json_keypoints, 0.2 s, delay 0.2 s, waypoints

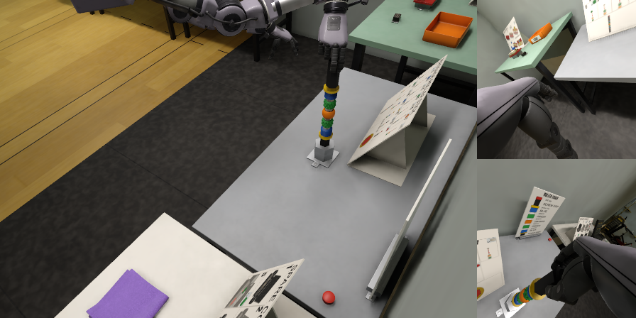R 613 -348 1113, 0 0 -100, -37 -93 0, 31, tips 14 23 125, 22 68 126, 5 69 126, -12 42 56, -27 39 51. L 613 171 848, 0 0 -100, -100 0 0, 96, tips 15 12 123, 26 -105 124, 5 -106 125, -16 -106 122, -40 -102 103. Base. Camera 194 -1187 1705, 8 68 -73, 97 -21 -8
{"right": {"points": [612.8, -347.7, 1232.8, 622.6, -324.5, 1112.8, 604.1, -371.6, 1112.9], "thumb": [14.4, 22.6, 124.6], "index": [22.3, 67.5, 125.7], "middle": [5.0, 68.7, 125.6], "ring": [-11.7, 41.5, 55.9], "little": [-27.5, 39.0, 51.2]}, "left": {"points": [612.7, 171.2, 968.0, 554.8, 171.3, 848.0, 670.8, 171.3, 848.0], "thumb": [15.0, 12.0, 123.1], "index": [25.9, -105.4, 124.4], "middle": [5.0, -106.2, 125.3], "ring": [-16.1, -106.3, 121.7], "little": [-39.7, -102.0, 103.2]}, "base": [0.0, 0.0, 0.000]}

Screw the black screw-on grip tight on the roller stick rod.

{"right": {"points": [613.2, -347.4, 1231.8, 601.9, -316.6, 1111.9, 625.2, -377.5, 1111.8], "thumb": [14.5, 15.3, 124.6], "index": [23.4, 77.5, 125.7], "middle": [5.0, 77.2, 125.5], "ring": [-11.6, 40.6, 60.9], "little": [-27.5, 38.0, 56.2]}, "left": {"points": [612.5, 171.4, 967.2, 554.5, 171.4, 847.2, 670.5, 171.4, 847.2]}, "base": [-0.4, -0.2, 0.000]}
